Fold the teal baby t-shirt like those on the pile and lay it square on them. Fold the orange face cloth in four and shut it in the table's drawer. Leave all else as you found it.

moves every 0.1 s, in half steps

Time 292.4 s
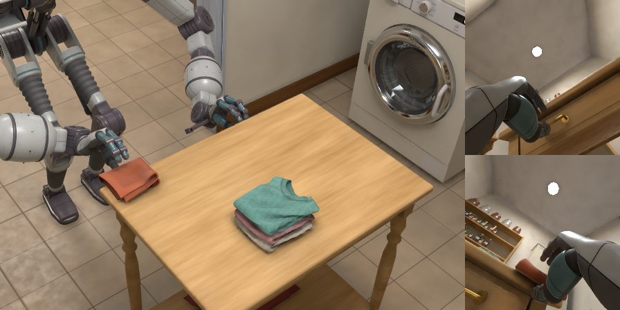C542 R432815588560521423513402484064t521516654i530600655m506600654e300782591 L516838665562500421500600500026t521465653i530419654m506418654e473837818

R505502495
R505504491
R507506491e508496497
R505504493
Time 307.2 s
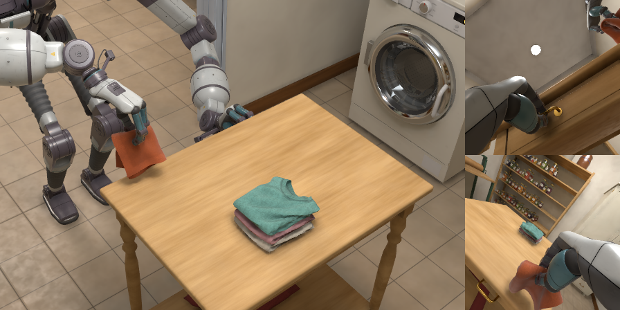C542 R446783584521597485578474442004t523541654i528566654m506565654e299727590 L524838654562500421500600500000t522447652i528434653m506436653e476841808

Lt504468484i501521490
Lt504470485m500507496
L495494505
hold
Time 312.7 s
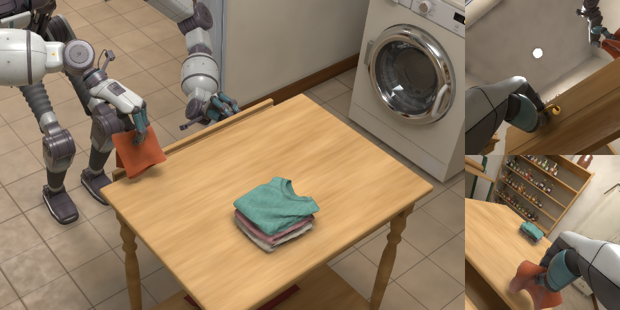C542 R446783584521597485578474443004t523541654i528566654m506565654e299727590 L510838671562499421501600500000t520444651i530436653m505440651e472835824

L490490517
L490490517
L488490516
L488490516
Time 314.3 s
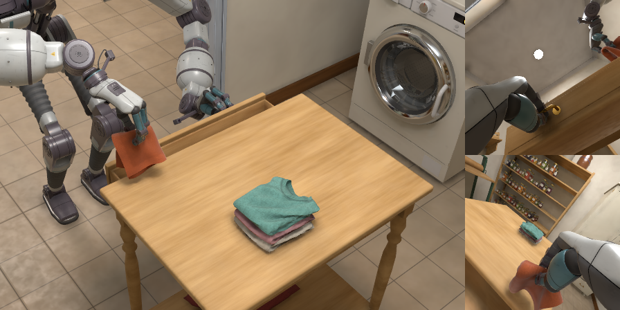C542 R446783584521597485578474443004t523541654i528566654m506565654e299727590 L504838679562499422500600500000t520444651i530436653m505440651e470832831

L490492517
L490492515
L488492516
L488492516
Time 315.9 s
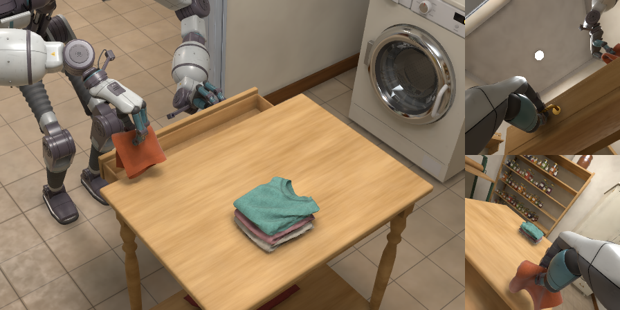C542 R446783584521597485578474443004t523541654i528566654m506565654e299727590 L498838687562499422501600500000t520444651i530436653m505440651e469828837

L488494516
L490494515
R500498502 L490494515
L488494514
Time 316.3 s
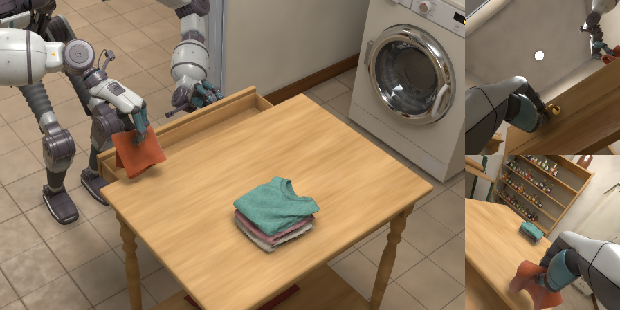C542 R446783584521597485578474443004t523541654i528566654m506565654e299727590 L496838689562499422501600500000t520444651i530436653m505440651e468827839

L488494516
L488494516
L488494516
L488496514
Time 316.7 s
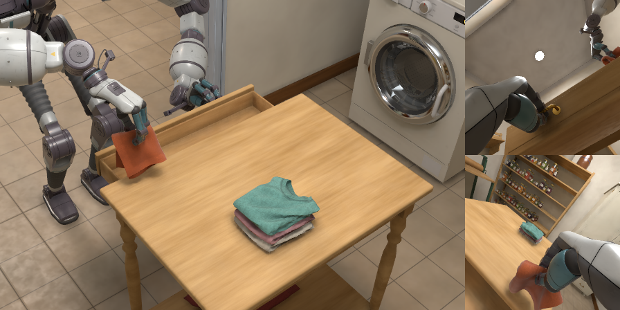C542 R446783584521597485578474443004t523541654i528566654m506565654e299727589 L495838691562499422501600500000t520444651i530436653m505440651e468826840

L488496514
L488494514
L488494516
L488496516
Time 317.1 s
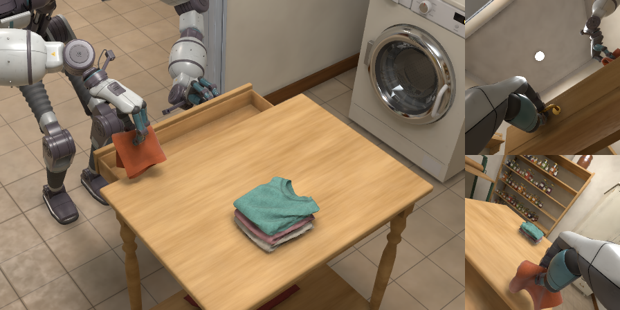C542 R446783584521597485578474443004t523541654i528566654m506565654e299727589 L493838693562499422501600500000t520444651i530435653m505440651e468824842

L488496516
L488496514
L490496515
L490496515
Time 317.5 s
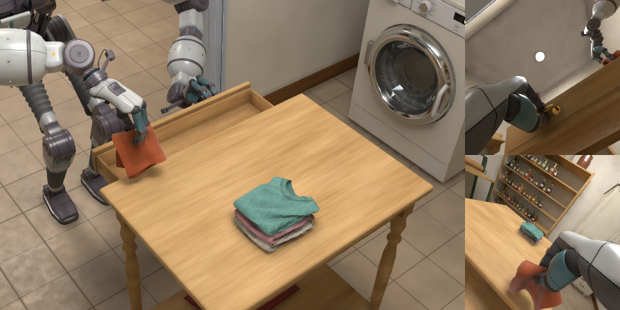C542 R446783584521597485578474443004t523541654i528566654m506565654e299727589 L492838695562499422501600499000t520444651i530435653m505440651e467823843

L488496516
L488496516
L490496515
hold
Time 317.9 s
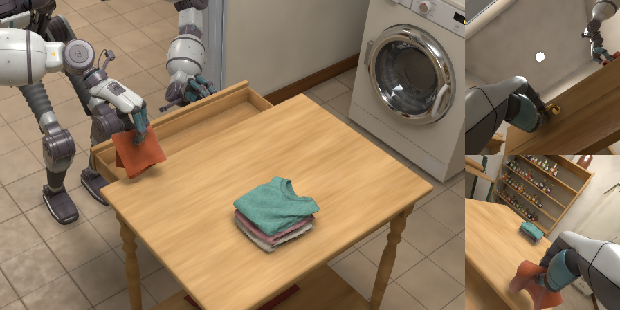C542 R446783584521597485578474443004t523541654i528566654m506565654e299727589 L490839697562499422501600500000t520444651i530435653m505440651e467822844

L495496507
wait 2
R501498506500498500500e502490500 Le496490499
R506500513500494500500e502488500
R513498524498488498500
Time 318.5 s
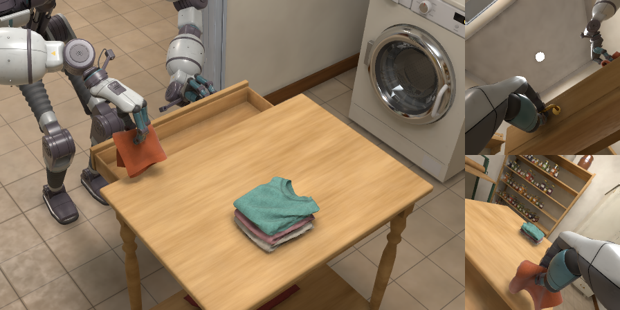C542 R447783585522596485579474444004t523541654i528566654m506565654e300725590 L490838697562499422501600499000t520443651i530435653m505440651e466821844

R516502531498482498500
R521498537499476496500
R522500542499474494500
R524500546499474494500
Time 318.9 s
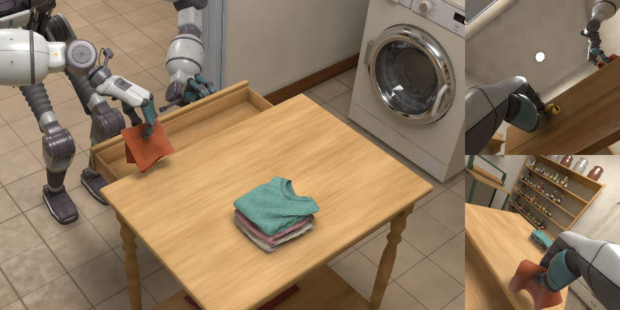C542 R451784593527596487586470457004t523542654i528566654m506565654e301727589 L490839697562499422501600499000t520443651i530435653m505440652e467822844

R524500546499472494500e508498499
R526502546499472494500
R526502546499472494500
R526502546499472494500
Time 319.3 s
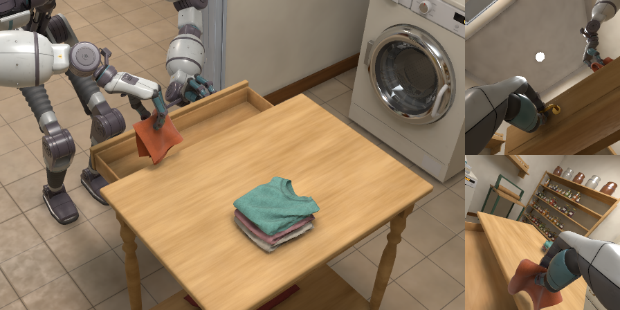C542 R457784602533594492591466476004t523542654i528567654m506565654e303727589 L490839697562499422501600499000t520443651i530435653m505440652e467822844

R524502546499472494500
R523502548501474492500e520496499
R523504548501476490500
R523506550501478490500
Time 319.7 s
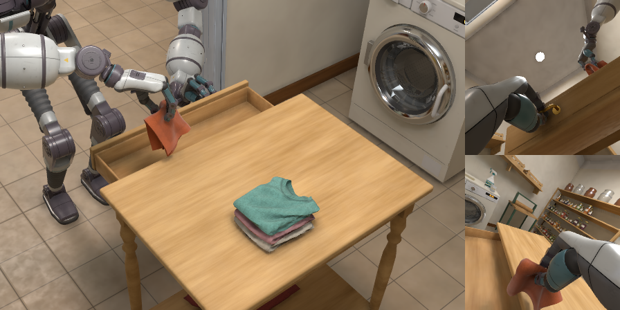C542 R463785612539592498592461493004t524542654i528567654m506565654e307727588 L490839697562499422501600499000t520443651i530435653m505440652e467822844

R523508550503478490500
R523510552504476488500
R523514552502476488500
R523514554501476490500
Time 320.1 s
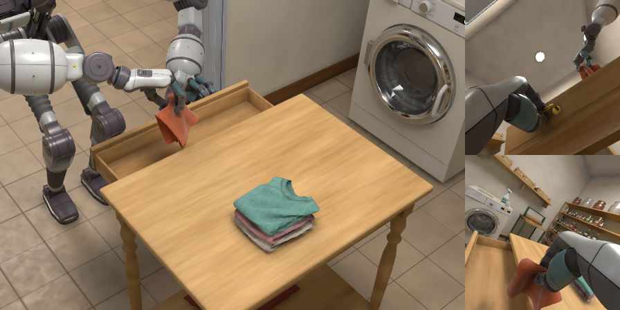C542 R468787623546589506588454508004t524542654i528567654m506565654e312730587 L490839697562499422501600500000t520443651i530434653m505440652e467822844

R523516552503478490500e535496497
R523516550504478488500e536496499
R523518548502476488500e543494498
R524522544501476490500
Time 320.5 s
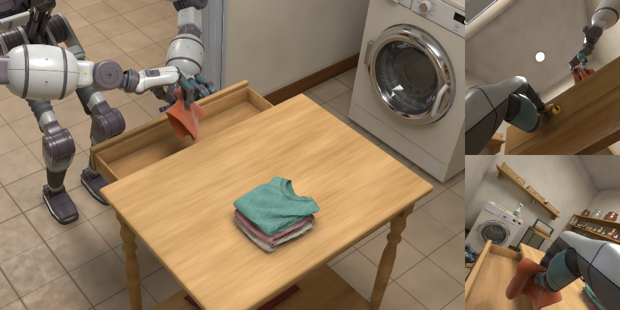C542 R474790634551585515582447521004t524542654i528567654m506565654e320730587 L490839697562499422501600499000t520443651i530434653m505440652e466821844

R526520544503478490500
R527522540503480490500i501474488
R525526536504480488500
R524528532504484488500
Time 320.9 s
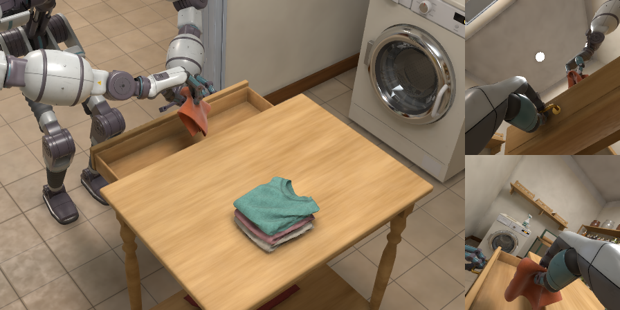C542 R480795643554581525574441532004t525542654i529567655m506565654e331728587 L490839697562499422501600499000t520443651i530434653m505440652e466821844

R524534532506488489500
R524540530508488487500m501487493
R524546528508488487500
R521542521506490489500
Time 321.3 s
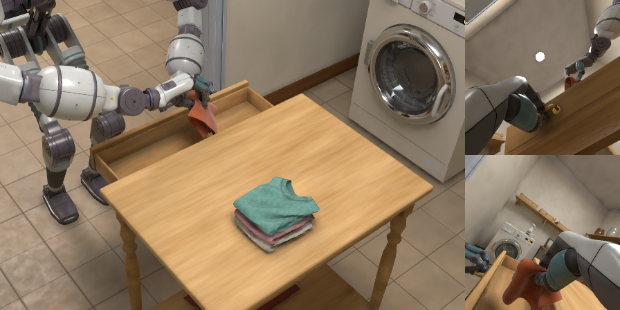C542 R485803649558574533565433536004t525542654i529567655m508565654e339739586 L490839697562499422501600500000t520443651i530434653m505440652e466821844

R518536519505492491500
R512526514503494492500
R509518509503496494500
R503506507501498496500
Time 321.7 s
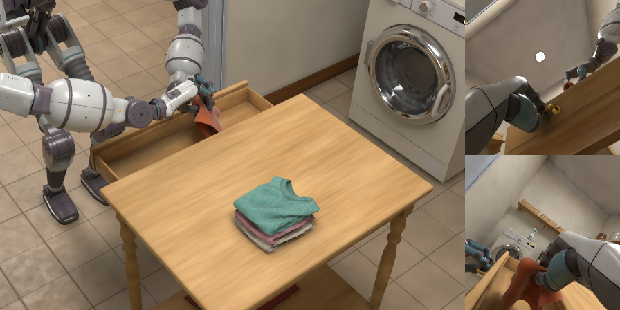C542 R488809652560570538560429537003t526542654i529567655m508565654e344746587 L490839697562499422501600500000t520443651i530434653m505440652e466821844

R500502502
hold
hold
hold
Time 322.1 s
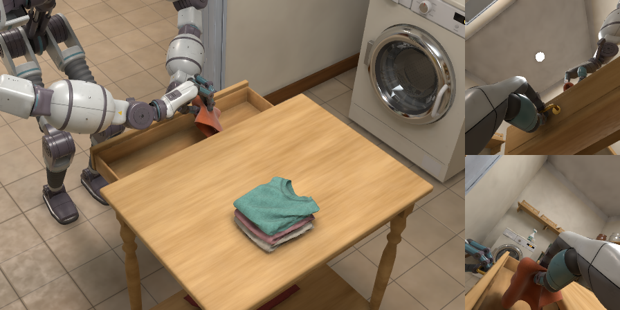C542 R489810652561570538559428537003t526542654i529567655m508565654e344747587 L490839697562499422501600500000t520443651i530434653m505440652e466821844

hold
hold
R498498502
hold
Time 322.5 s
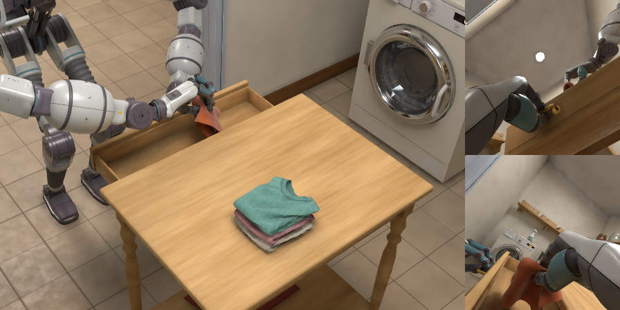C542 R488810652561570538559428537003t526542654i529567655m508565654e343747587 L490839697562499422501600499000t520443651i530434653m505440652e466821844

R500498502
R500498502
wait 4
R498502502
R498506500500500498500
R496508499
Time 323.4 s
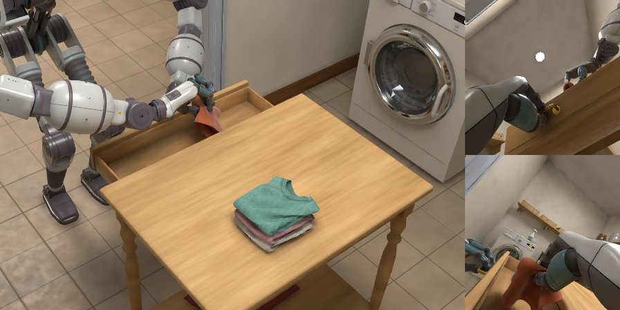C542 R488810652561570538559428537003t526542654i529567655m508565654e343748587 L490839697562499422501600499000t520443651i530434653m505440652e466821844

R496510499
R496510499500498498500
R496510499
R494510499502500498500
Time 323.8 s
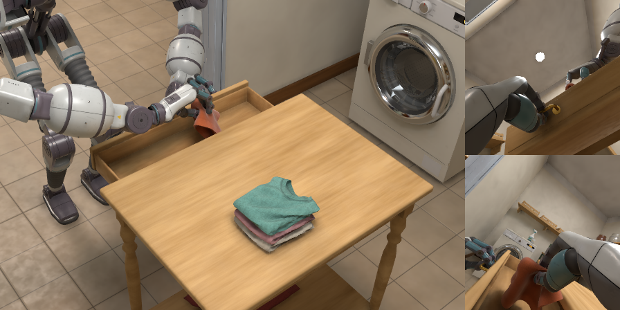C542 R488812652561569539558427537003t526542654i529568655m508565654e343750587 L490839697562499422501600500000t520443651i530434653m505440652e466821844

R494510499502500498500
R494510497
R494508497500500498500
R492508499501500496500
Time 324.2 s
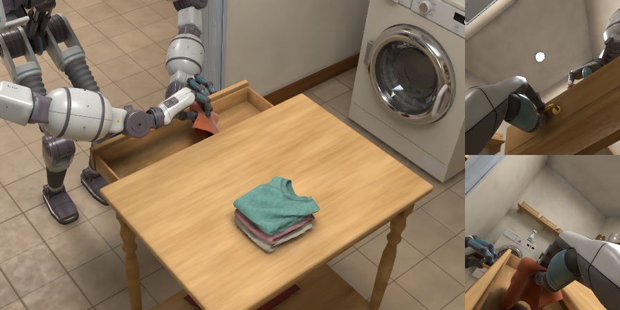C542 R487815651562568539558426536003t526542654i529568655m508565654e342752587 L490839697562499422501600499000t520443651i530434653m505440652e466821844

R492508497
R493508495
R493506495
R490506497
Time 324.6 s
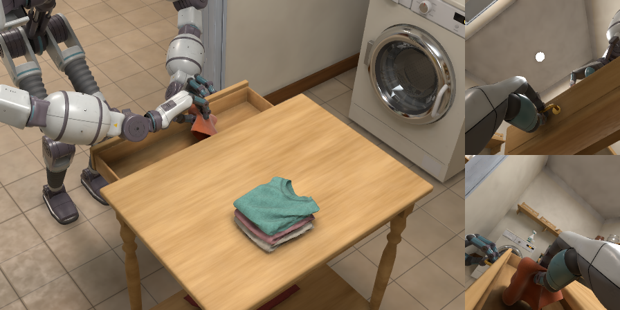C542 R485816650563567540557426536003t526542654i529568655m508565654e340754586 L490839697562499422501600500000t520443651i530434653m505440652e466821844

R490506497
R491506495
R493504495
R493502495
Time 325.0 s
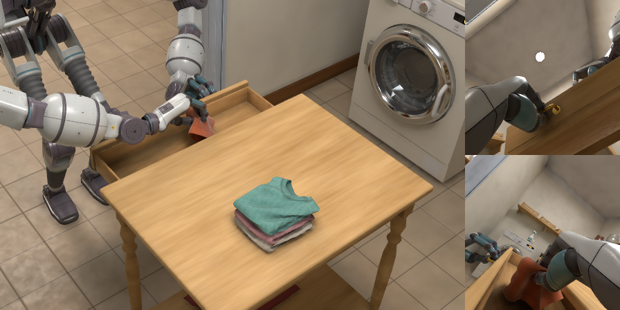C542 R484818649563567539557426536003t526542654i529568655m508565654e339755586 L490839697562499422501600500000t520443651i530434653m505440652e466821844

R491502495
R491504495
R491504495
R491502495
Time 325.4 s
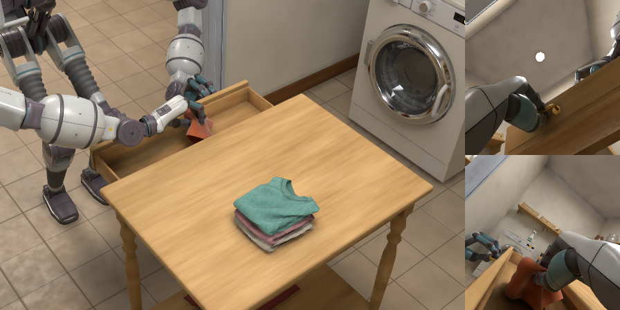C542 R482819647563567540557426535003t526542654i529568655m508565654e337754586 L490839697562499422501600500000t520443651i530434653m505440652e466821844

R491502495
R491502495
R489504494e496492499
R489504494
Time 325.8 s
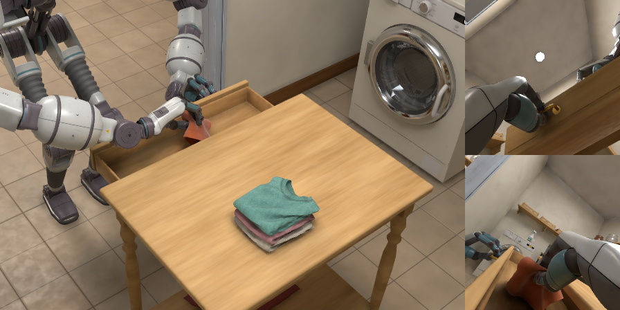C542 R480820646563567539557426536003t526542654i529568655m508565654e336754586 L490839697562499422501600500000t520443651i530434653m505440652e466821844

R491502495
R491502495
R491502495
R491504495
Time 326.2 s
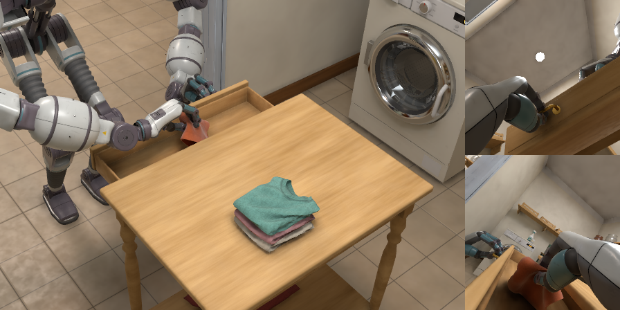C542 R478820644563567539557426536003t526542654i529568655m508565654e334753586 L490839697562499422501600499000t520443651i530434653m505440652e466821844

R491504495
R491504495
R491504495
R491504495500500502500
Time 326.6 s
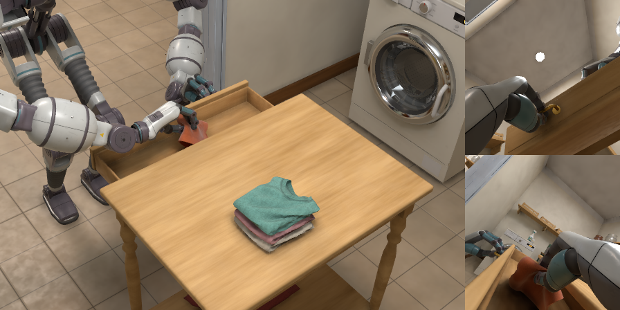C542 R476822643563567539557426536003t526542654i529568655m508565654e333753586 L490839697562499422501600500000t520443651i530434653m505440652e466821844

R491504495
R491502495
R491504495498500502500
R493504495
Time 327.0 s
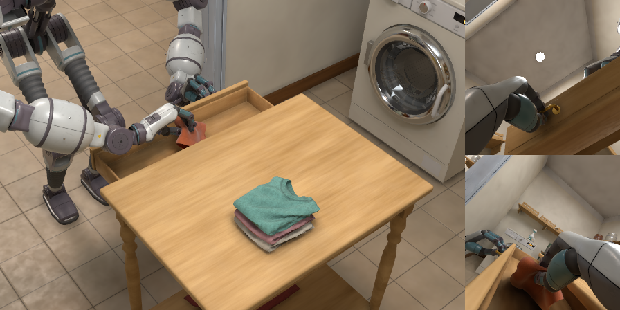C542 R474823642562568539558427536003t526542654i529568655m508565654e332752585 L490839697562499422501600500000t520443651i530434653m505440652e466821844

R493504495
R491504495500498502500
R491504495
R493502495498500502500
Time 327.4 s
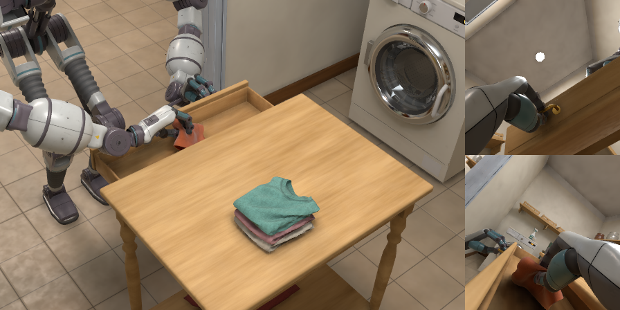C542 R473824640561569539558427537003t526542654i529568655m508565654e331751585 L490839697562499422501600499000t520443651i530434653m505440652e466821844

R491504495
R491504495498500502500
R491504495
R493504495498500502500
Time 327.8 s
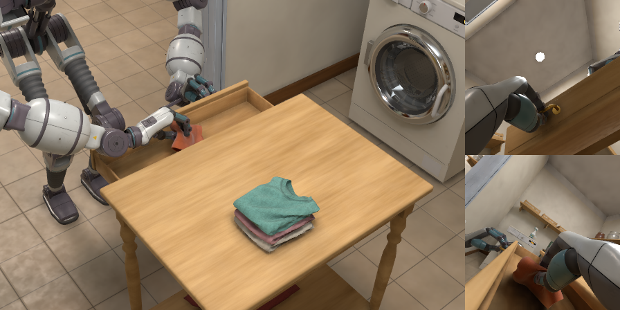C542 R471825639561570538559428537003t526542654i529567655m508565654e330750585 L490839697562499422501600499000t520443651i530434653m505440652e466821844

R491506495
R491504495500500502500
R491504495500500502500
R493502495
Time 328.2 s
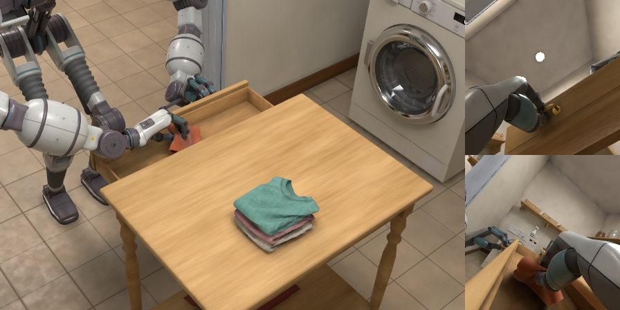C542 R469826638560571538560430538003t526542654i529567655m508565654e329749585 L490839697562499422501600499000t520443651i530434653m505440652e466821844

R491504495498500502500
R491504495
R491504495498500502500
R493504495
